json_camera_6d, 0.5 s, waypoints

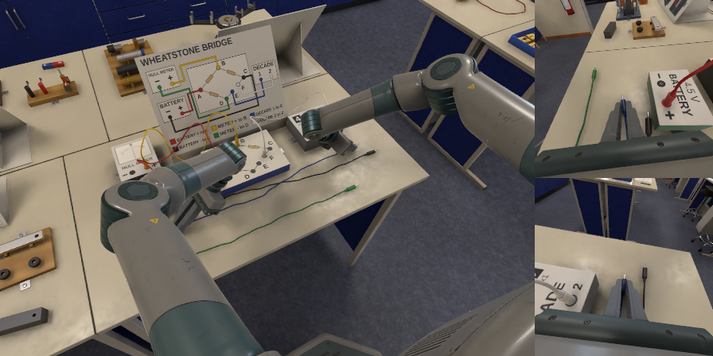R 286 -110 1091, 60 15 79, 49 71 -50, 11. L -253 139 893, -61 73 32, -56 -68 48, 11. Base. Camera 828, 3 -59 -81
{"right": {"position": [0.286, -0.110, 1.091], "rotation": [0.634, -0.686, -0.357, 0.487, 0.713, -0.504], "gripper": 0.011}, "left": {"position": [-0.253, 0.139, 0.893], "rotation": [-0.563, -0.108, -0.819, -0.562, -0.676, 0.476], "gripper": 0.011}, "base": [0.000, 0.000, 0.000]}

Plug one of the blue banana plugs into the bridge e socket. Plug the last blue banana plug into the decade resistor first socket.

{"right": {"position": [0.273, -0.148, 1.020], "rotation": [0.702, -0.630, -0.332, 0.449, 0.754, -0.479], "gripper": 0.000}, "left": {"position": [-0.223, 0.083, 0.842], "rotation": [-0.577, -0.028, -0.816, -0.588, -0.679, 0.440], "gripper": 0.000}, "base": [0.000, 0.000, 0.000]}
